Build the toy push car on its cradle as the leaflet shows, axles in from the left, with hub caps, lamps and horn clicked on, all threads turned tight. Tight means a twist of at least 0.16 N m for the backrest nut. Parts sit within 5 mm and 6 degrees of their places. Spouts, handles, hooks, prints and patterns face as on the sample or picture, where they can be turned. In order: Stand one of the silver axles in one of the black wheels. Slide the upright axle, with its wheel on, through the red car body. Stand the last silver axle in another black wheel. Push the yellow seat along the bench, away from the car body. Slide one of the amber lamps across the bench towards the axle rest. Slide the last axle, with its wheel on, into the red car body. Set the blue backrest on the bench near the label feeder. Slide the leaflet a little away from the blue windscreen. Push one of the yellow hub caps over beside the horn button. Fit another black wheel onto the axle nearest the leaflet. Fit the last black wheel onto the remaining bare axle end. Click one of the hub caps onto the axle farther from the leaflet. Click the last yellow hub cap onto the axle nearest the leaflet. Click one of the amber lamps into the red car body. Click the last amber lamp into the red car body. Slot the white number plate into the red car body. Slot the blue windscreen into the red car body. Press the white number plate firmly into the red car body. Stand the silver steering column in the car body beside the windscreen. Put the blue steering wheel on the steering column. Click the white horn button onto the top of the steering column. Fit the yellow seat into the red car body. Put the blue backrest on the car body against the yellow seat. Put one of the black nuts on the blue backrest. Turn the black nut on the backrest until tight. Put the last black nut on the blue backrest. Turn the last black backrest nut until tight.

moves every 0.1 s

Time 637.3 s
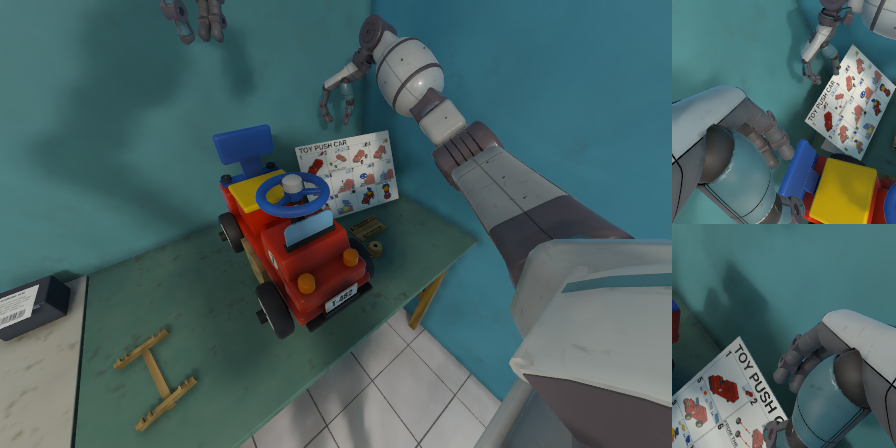C542 R507562465498600495412501548044t522526653i534590654m509590654e577556367 L451504370499600500485499401044t521474653i534410655m509410654e387509267 E464541

R515496512501503500500
R507499505
hold
hold
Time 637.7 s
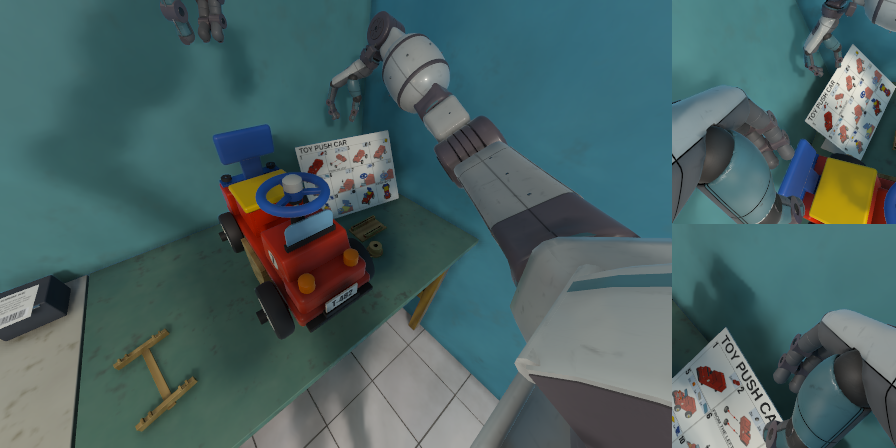C542 R511561468498600496414500550044t522526653i534590654m509590654e577555367 L451504370499600500485499401044t521474653i534410655m509410654e387509267 E464541

hold
hold
hold
R500499499
hold
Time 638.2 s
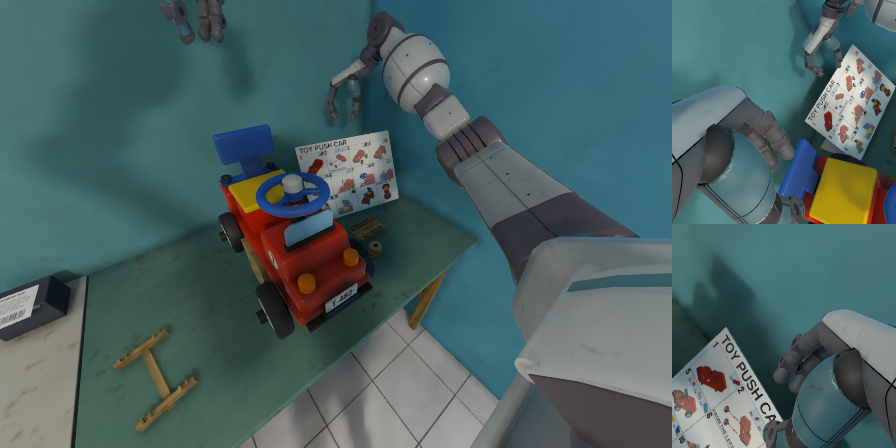C542 R511560468498600496414500550044t522526653i534590654m509590654e577555367 L451504370499600499485499401044t521474653i534410655m509410654e387509267 E464541

hold
hold
hold
hold
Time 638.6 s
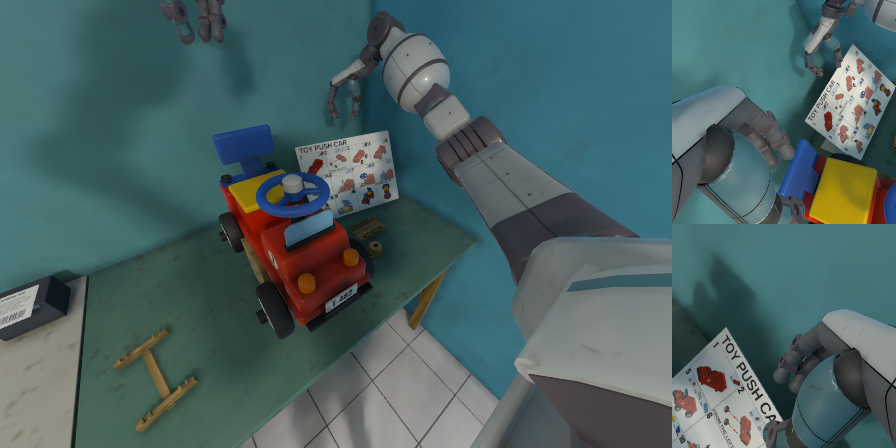C542 R511560468498600496414500550044t522526653i534590654m509590654e577555367 L451504370499600499485499401044t521474653i534410655m509410654e387509267 E464541

hold
hold
hold
hold
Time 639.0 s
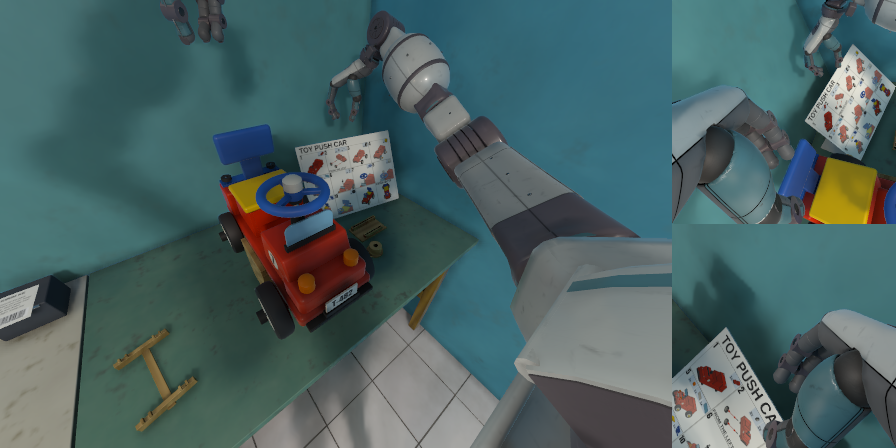C542 R511560468498600496414500550044t522526653i534590654m509590654e577555367 L451504370499600499485499401044t521474653i534410655m509410654e387509267 E464541

done
